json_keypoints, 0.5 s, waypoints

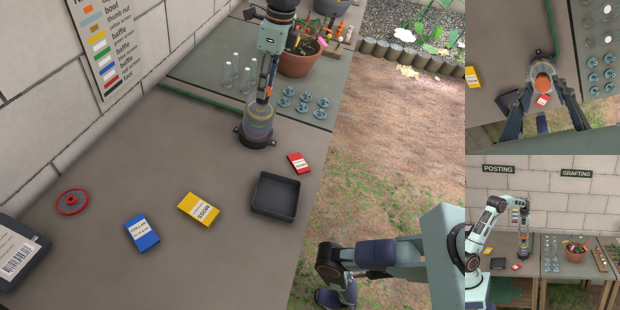R 530 -326 210, 0 1 -100, -11 -99 -1, 48. Base. Camera 468 301 666, 13 -62 -78, -95 -30 8
{"arm": {"points": [530.7, -326.5, 330.3, 534.3, -292.0, 210.6, 526.7, -359.4, 210.1]}, "base": [0.0, 0.0, 0.000]}

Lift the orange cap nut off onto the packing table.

{"arm": {"points": [531.4, -326.1, 329.6, 562.0, -313.1, 209.4, 498.9, -337.9, 209.8]}, "base": [-0.1, 0.1, 0.000]}
